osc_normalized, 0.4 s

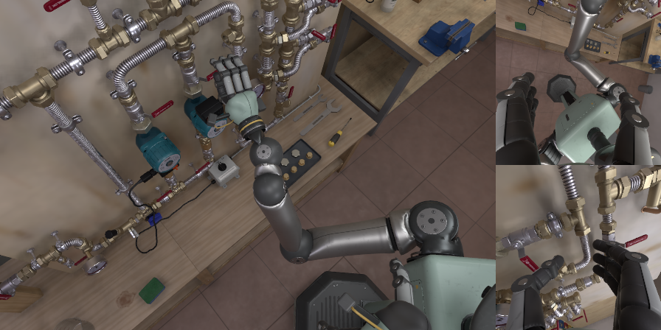R 627 -525 1530, 53 -83 18, -29 2 96, 45, tips 0 -32 145, 23 30 146, 0 31 146, -23 31 146. L 332 -25 1610, 8 -43 -90, -60 -74 30, 126, tips 0 76 145, 23 -74 147, 0 -74 147, -23 -74 147. Camera 512 15 2203, 4 -40 -91, -100 -8 -1

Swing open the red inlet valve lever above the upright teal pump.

[0.229, 0.208, -0.286, -0.240, 0.353, 0.413, 0.28, 0.000, 0.000, 0.000, 0.000, 0.000, 0.000, 0.000, 0.000, 0.000, 0.000, 0.000, 0.000, 0.002, -0.002, 0.000, 0.000, 0.000, 0.000, -1.00, 0.000, 0.000, 0.000, 0.000, 0.000, 0.000, 0.000, 0.000, 0.000, 0.000, 0.000, 0.000]
